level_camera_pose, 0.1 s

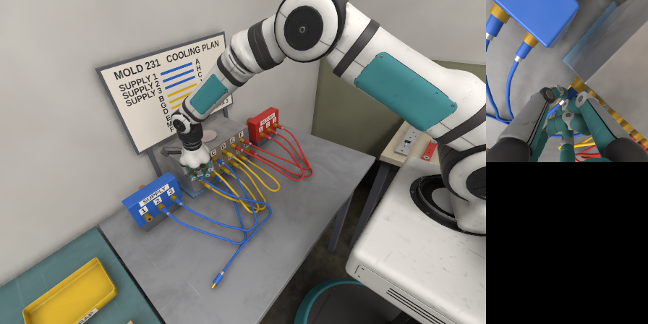R -209 549 607, -8 99 11, 81 0 59, 13, tips 0 -10 147, -14 4 119, 7 14 149, -9 16 150, 20 7 91. Base. Camera 678, -6 63 77, 100 9 0
R448637402492599511581500559013t500500500i500500500m500500500r500500500l500500500 B500500500

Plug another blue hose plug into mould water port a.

R449638401491599512581500559000t500521485i498501498m492484490r511482489l500499502
